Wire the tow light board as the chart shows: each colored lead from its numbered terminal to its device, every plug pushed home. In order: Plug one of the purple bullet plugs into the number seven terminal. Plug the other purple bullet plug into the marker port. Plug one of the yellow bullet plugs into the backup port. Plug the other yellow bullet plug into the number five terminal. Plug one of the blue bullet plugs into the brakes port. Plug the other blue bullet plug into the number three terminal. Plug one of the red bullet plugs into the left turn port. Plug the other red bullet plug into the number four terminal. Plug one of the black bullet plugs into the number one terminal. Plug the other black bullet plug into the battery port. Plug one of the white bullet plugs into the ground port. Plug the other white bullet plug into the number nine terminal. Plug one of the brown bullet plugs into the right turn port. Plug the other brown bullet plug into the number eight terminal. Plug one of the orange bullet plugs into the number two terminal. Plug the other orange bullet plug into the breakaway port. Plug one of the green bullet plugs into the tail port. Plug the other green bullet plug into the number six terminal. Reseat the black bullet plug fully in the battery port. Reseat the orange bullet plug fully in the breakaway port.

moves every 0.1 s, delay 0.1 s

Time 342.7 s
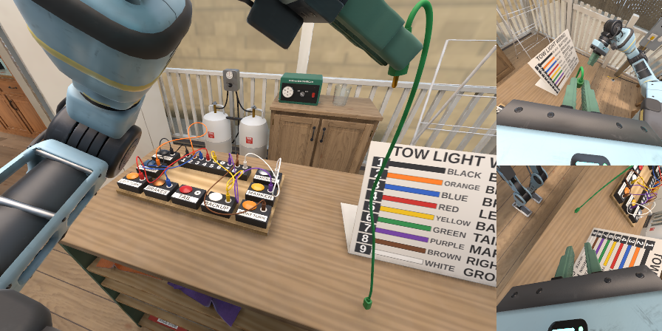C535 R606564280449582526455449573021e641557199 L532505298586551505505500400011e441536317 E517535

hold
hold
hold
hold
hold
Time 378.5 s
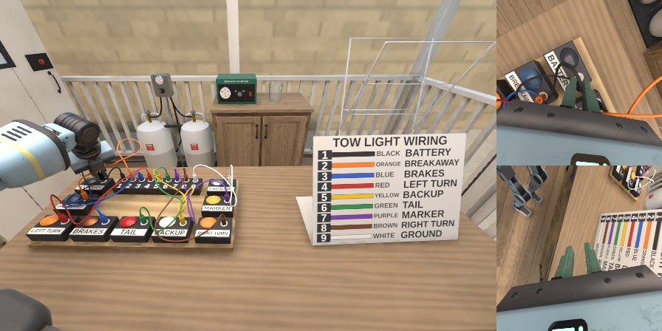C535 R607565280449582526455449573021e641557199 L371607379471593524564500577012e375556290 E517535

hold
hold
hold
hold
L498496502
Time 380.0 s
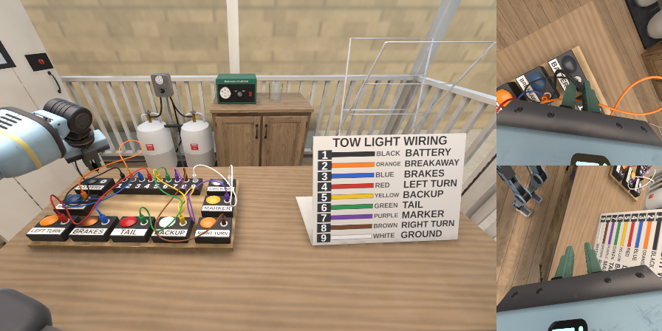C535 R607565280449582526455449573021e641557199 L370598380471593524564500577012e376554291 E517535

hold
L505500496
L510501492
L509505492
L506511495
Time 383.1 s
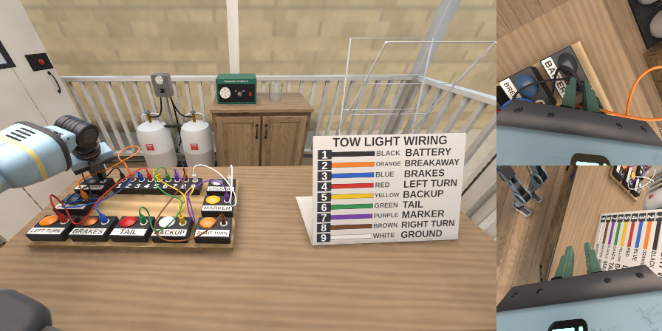C535 R606565280449582526455449573021e641557199 L369609381471593524564500577012e377556291 E517535

L499510500
L499511500
L499514500
L499516500
hold
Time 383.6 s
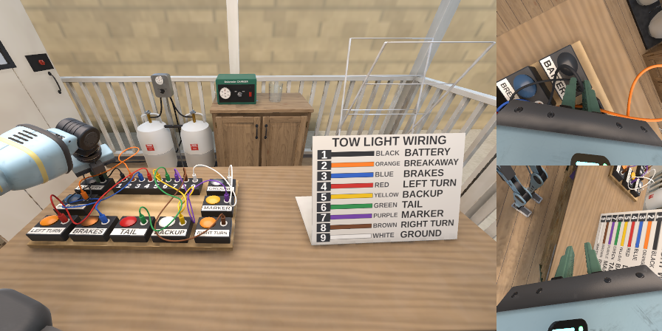C535 R606565280449582526455449573021e641557200 L368610381471592525564499577012e376557292 E517535

hold
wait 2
L499507500
L499500500
L500495500
L500491500
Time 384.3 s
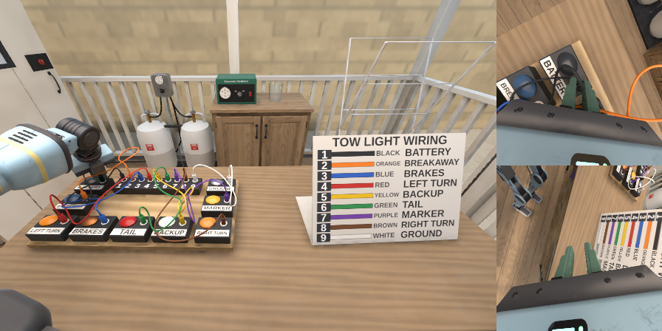C535 R606565280449582526455449573021e641557199 L369610381471593524564500577012e377557291 E517535

L500485499
L500480499
L500481499500506501500
L500484501500512500500
L500485500500516500500
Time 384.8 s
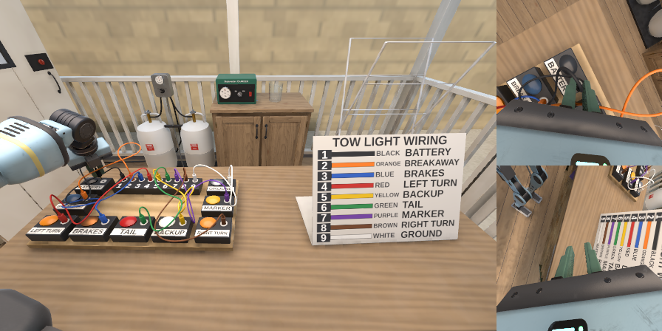C535 R606564280449582526455449573021e641557199 L369604381471593525566500575012e376555291 E517535

L502486498500518500500
L502489497500518500500
L503492496500518500500
L502496495500519500500
L501499494500519500500
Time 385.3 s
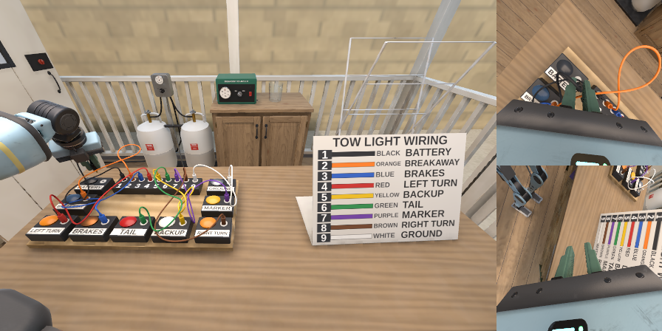C535 R606564280449582526455449573021e641557199 L369597380481593532586500551012e372553286 E517535

L501500493500516500500
L501501493500512500500
L501501496500507500500
hold
hold
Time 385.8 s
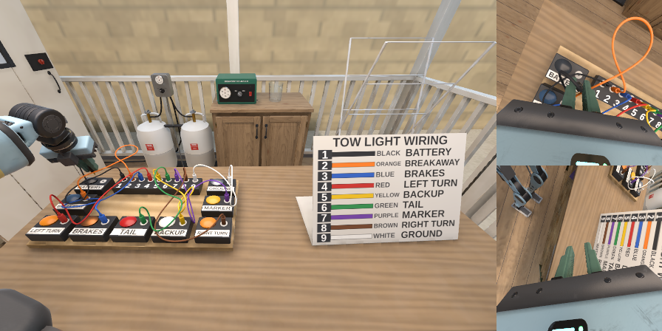C535 R606564280449582526455449573021e641557199 L370597377490593536596500527012e368552281 E517535

hold
hold
L500501501
L500502503
L500505502
L500509500
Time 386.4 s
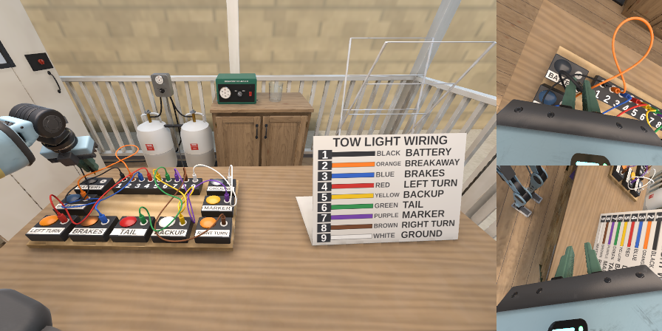C535 R606565280449582526455449573021e641557199 L370597377490593536596500527012e368552281 E517535

L500513497
L501516495
L501516496
L500516498
L499512502
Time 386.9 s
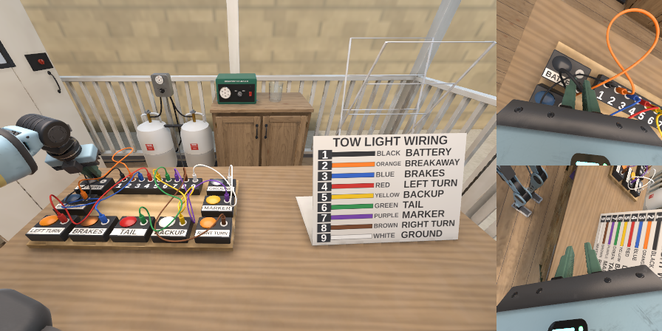C535 R606564280449582526455449573021e641557199 L370604376490593536596500527012e367553280 E517535

L499508505
L499503508e505499507
L497500510
L497499510
L498501507
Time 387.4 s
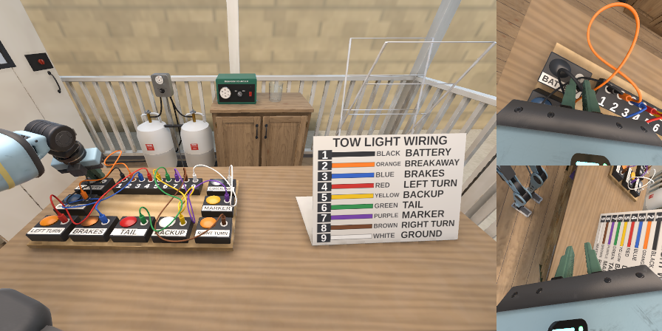C535 R606565280449582526455449573021e641557199 L369607379490593536596500527012e369554283 E517535

L499500504
hold
hold
hold
hold
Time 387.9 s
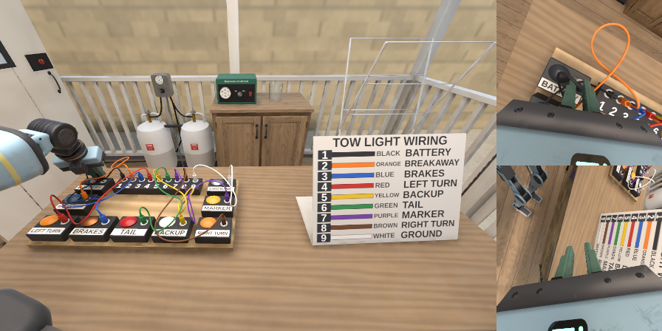C535 R607565280449582526455449573021e641557199 L369608381490593536596500527012e371555284 E517535

hold
hold
L500499500
L500495499
L500490499500499500500
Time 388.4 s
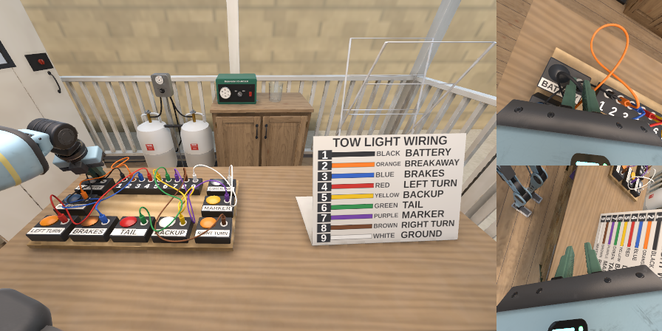C535 R607565280449582526455449573021e641557199 L369607381490593536596500527012e371555284 E517535

L500485499500494500500
L501483499500488500500
L501484498500484500500
L501485498500483500500
L501488498500482500500
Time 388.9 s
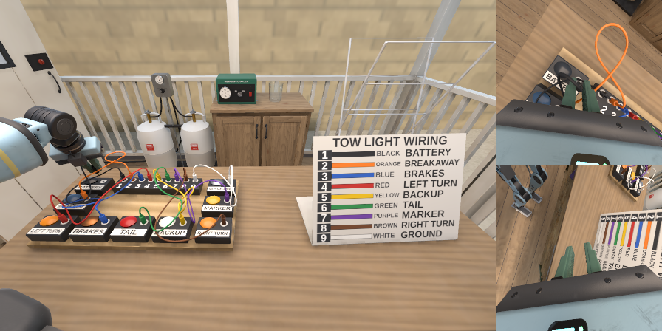C535 R607565280449582526455449573021e641557199 L369599380483593534590500544012e371553285 E517535

L501490499500481500500
L501494500500481500500
L502497500500482500500
L501499500500483500500
L501501500500484500500
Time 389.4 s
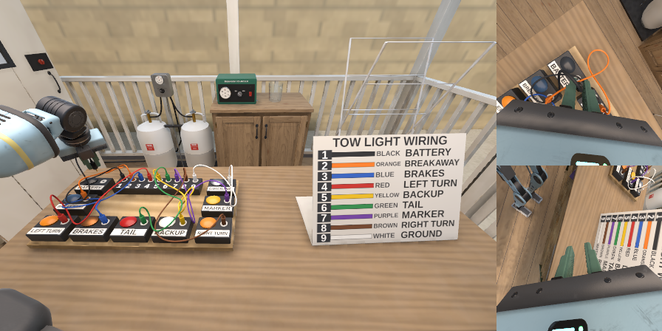C535 R606565280449582526455449573021e641557199 L370596380473592526570500572012e374553289 E517535

L501501499499490500500
L501501500
hold
hold
hold
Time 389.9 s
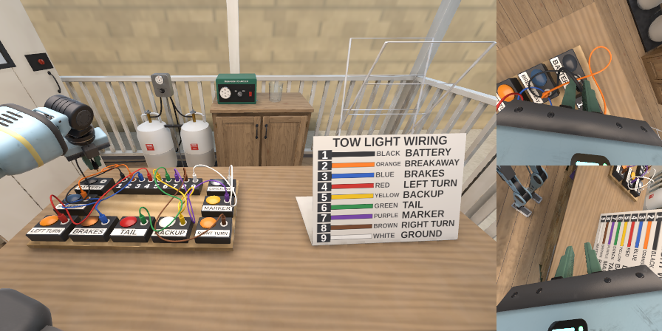C535 R606565280449582526455449573021e641557199 L370596380470593522561501579012e377553292 E517535

hold
L505501495
L510503491
L511508491
L508514494500500499500
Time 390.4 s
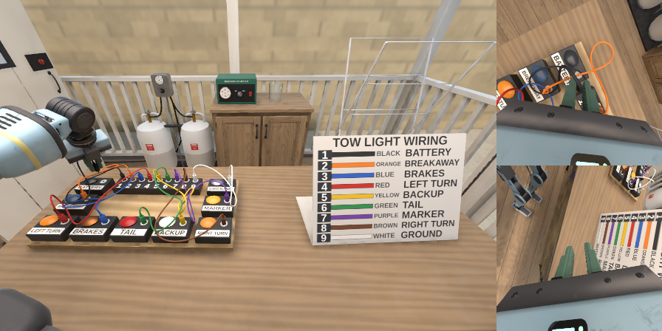C535 R607565280449582526455449573021e641557199 L373597377469593523561501579012e375553290 E517535

L505520497
L502521499e498501497
L500518500e499501498
L497512502
L494507505
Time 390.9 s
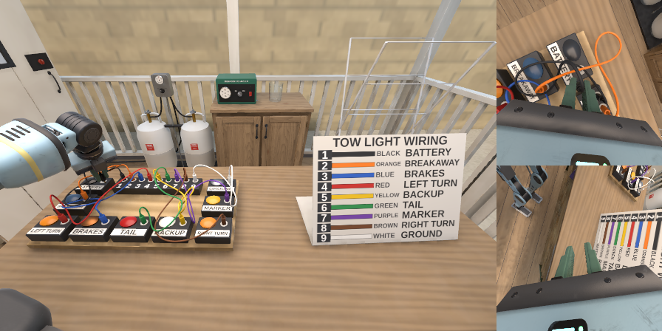C535 R607565280449582526455449573021e641557199 L374606376470593523561500579012e374555289 E517535

L491503508
L489500508
L490500508
L492500506
L495500505
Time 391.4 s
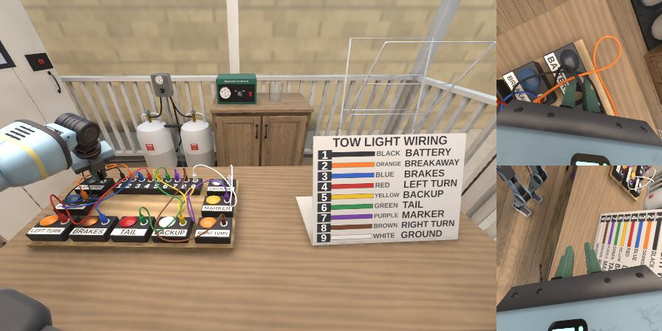C535 R607565280449582526455449573021e641557199 L370608380471593522561500579012e376556291 E517535

hold
L499500501
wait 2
L499501500
L499502500
L500503500
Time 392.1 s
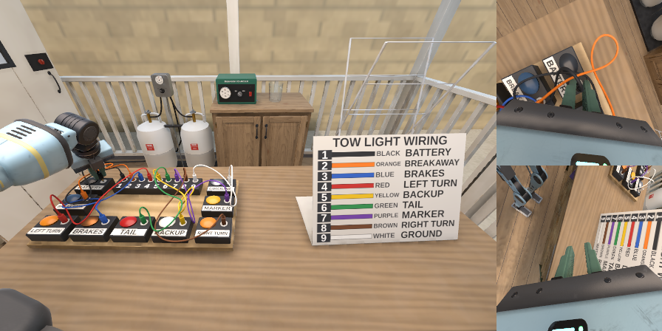C535 R606565280449582526455449573021e641557199 L369608381470593523561500579012e377556292 E517535

L500504500
L500506500
L499508500
L499510500
L499511500
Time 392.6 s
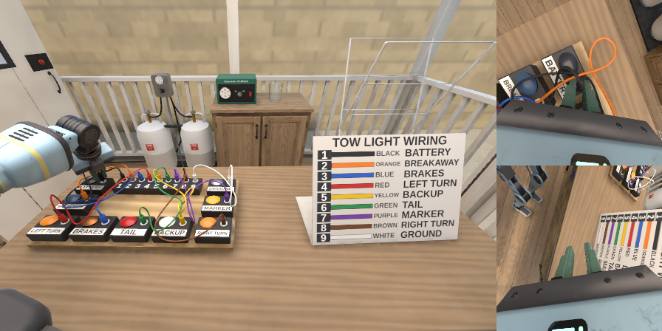C535 R606565280449582526455449573021e641557199 L369610381470593523561500579012e377557292 E517535

L499513500
L499516500
L499515500499500500500
hold
hold
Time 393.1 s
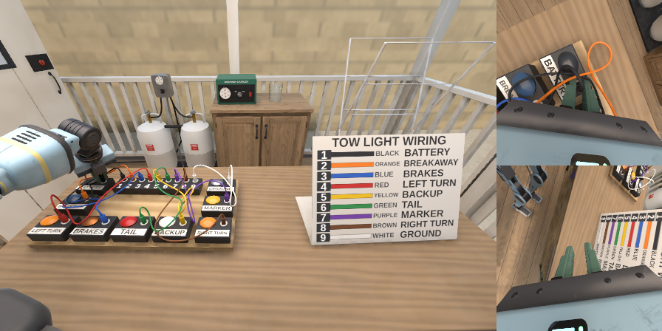C535 R606565280449582526455449573021e641557200 L368611382470592524561499579012e377558292 E517535

hold
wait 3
L499506500
L499500500
L499499500
hold
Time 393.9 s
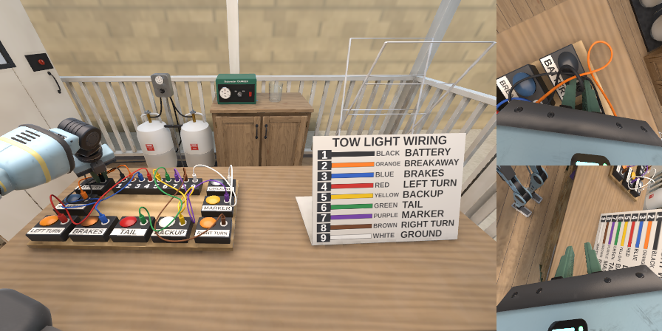C535 R606565280449582526455449573021e641557199 L369611381470593523561500579012e377557292 E517535

hold
hold
L500499500500500501510
L500499500500500501508
L500499500500500500500
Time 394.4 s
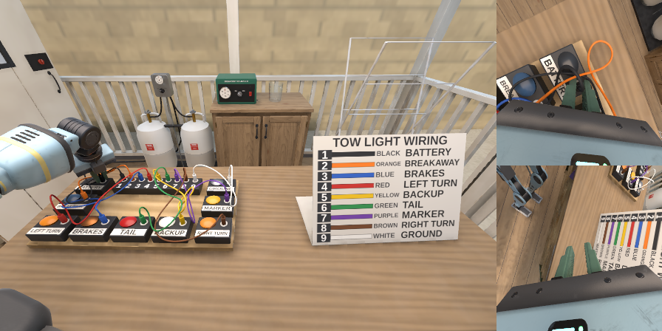C535 R606565280449582526455449573021e641557199 L368611381470593523561500579018e378557292 E517535

hold
L500500500
L502495498
L503488497
L505476496
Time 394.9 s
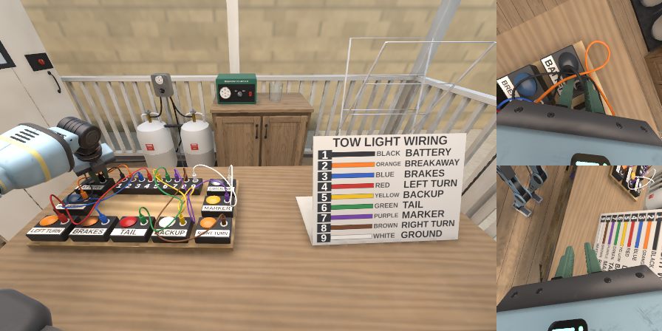C535 R606565280449582526455449573021e641557199 L369610381470593523561500579020e377557292 E517535

L507467494500500500505
L508462490
L507464484
L499473472500498500500
L491484462500496500500
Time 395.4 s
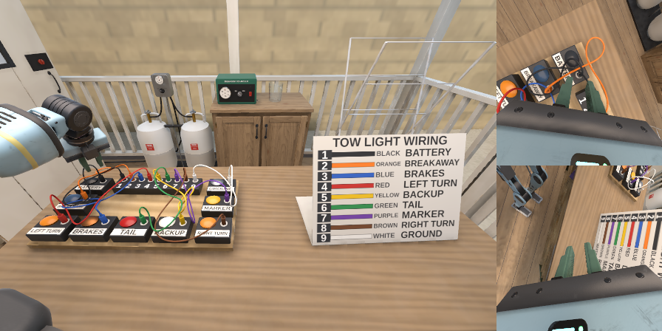C535 R606565280449582526455449573021e641557199 L372593376470593523561500579025e374552289 E517535

L489497463
L493507471
L497512482
L499511490
L499506496
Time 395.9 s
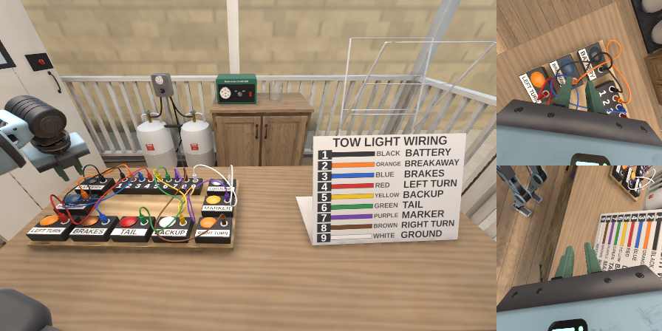C535 R607565280449582526455449573021e641557199 L369591360469592522558500581025e364549275 E517535

hold
L500501500
hold
hold
hold
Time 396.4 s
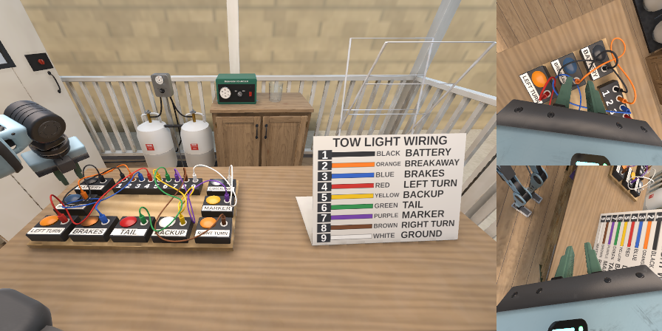C535 R606565280449582526455449573021e641557199 L369593359469592522558500581025e364549274 E517535

hold
L500507501500494500495
L500515501499488499500
L500523501499488499500
L499526500500490500500e502502503
L499526499
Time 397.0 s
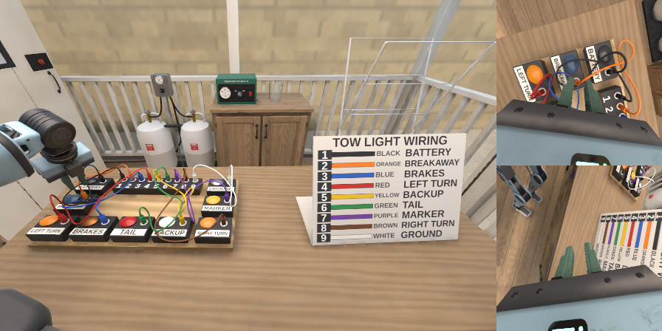C535 R606565280449582526455449573021e641557199 L369600359467593517546500589021e365551276 E517535

L500524499500498500500
L501519500
L500513500
L500507500
hold
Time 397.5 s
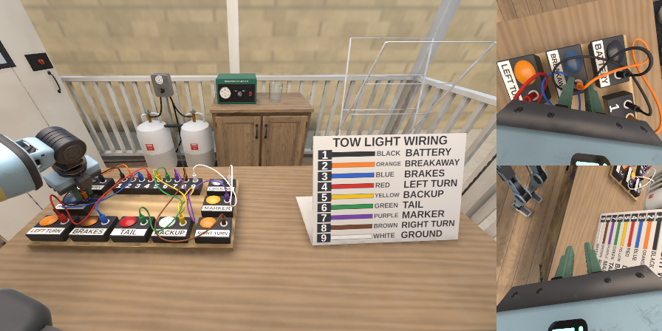C535 R606565280449582526455449573021e641557199 L369610359466593516543500590020e366552277 E517535

hold
hold
hold
hold
hold
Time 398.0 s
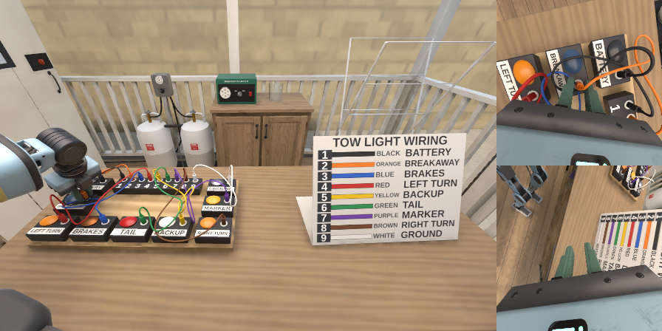C535 R606565280449582526455449573021e641557199 L369610359466593516543500590020e366553277 E517535

hold
hold
L500500500500500500479
hold
hold
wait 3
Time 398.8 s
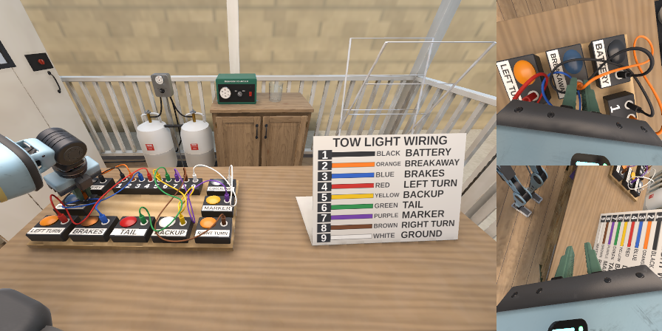C535 R606565280449582526455449573021e641557199 L369610359466593516543500590011e366553277 E517535

L500497500
L500494500
L500491500
L500488500
L500486500
L500485500
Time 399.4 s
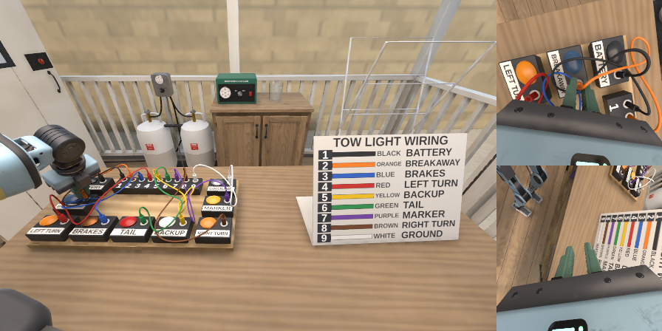C535 R607565280449582526455449573021e641557199 L369608359467593515543500590011e366552277 E517536

L501489500
L500488500
L500486500
L500487499
L500492499
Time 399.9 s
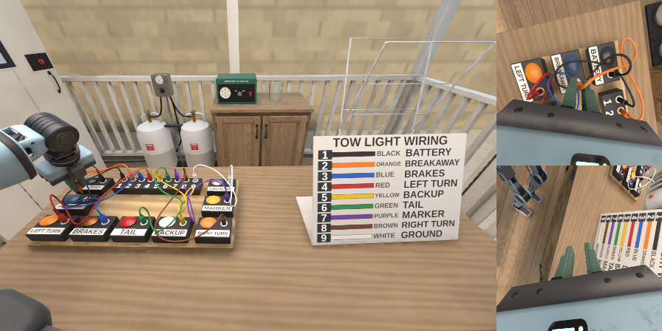C535 R606565280449582526455449573021e641557199 L369600359466593516543500590011e365551277 E517535

hold
hold
hold
hold
hold
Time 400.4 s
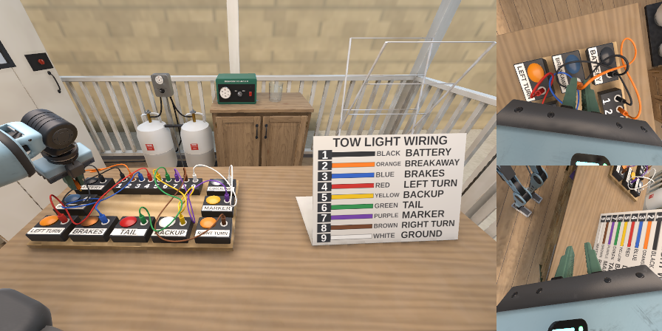C535 R606565280449582526455449573021e641557199 L369599359466593516543500590011e365551276 E517535

hold
L499507502
L498515503
L499517502
L500515500
